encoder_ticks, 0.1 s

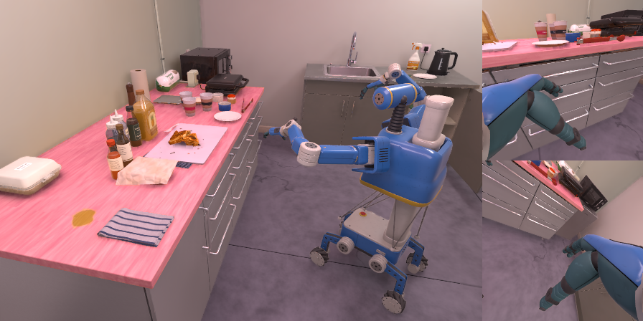R joints -31 102 86 119 109 -100 38, 340 -348 522, 0 0 -100, 100 0 0, 96, tips 15 -12 123, 21 106 124, 4 106 125. L joints 73 81 -65 111 56 -49 106, 663 222 335, 37 -52 -77, -86 -50 -7, 96, tips 16 12 123, 21 -105 125, 4 -107 126. Torso joints 315. Base. Camera -385 1605 1136, 61 -62 -49, -72 -70 0
1697,3203,3030,3400,3292,911,2475,96,15,-12,123,21,106,124,4,106,125,2877,2967,1306,3311,2681,1488,3254,96,16,12,123,21,-105,125,4,-107,126,315,0,0,2048

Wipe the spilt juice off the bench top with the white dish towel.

1696,3204,3029,3400,3291,911,2475,96,15,-12,123,21,106,124,4,106,125,2933,3046,1319,3319,2846,1435,3070,96,15,12,123,22,-106,124,4,-107,126,315,0,0,2048
